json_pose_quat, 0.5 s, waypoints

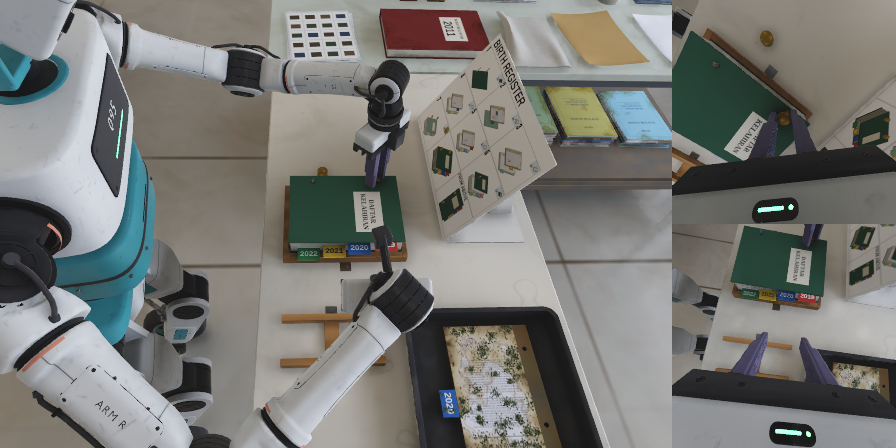R 509 -179 924, 7 50 -87, 99 -14 0, 60. L 592 124 872, 1 0 -100, 77 64 1, 25. Base. Camera 346 -534 1656, 14 56 -81, 98 -18 5
{"right": {"position": [0.509, -0.179, 0.924], "rotation": [0.171, -0.729, -0.634, -0.194], "gripper": 0.060}, "left": {"position": [0.592, 0.124, 0.872], "rotation": [0.006, 0.426, 0.905, 0.002], "gripper": 0.025}, "base": [0.000, 0.000, 0.000]}

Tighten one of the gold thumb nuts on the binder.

{"left": {"position": [0.593, 0.125, 0.871], "rotation": [0.003, 0.746, 0.666, 0.005], "gripper": 0.019}}
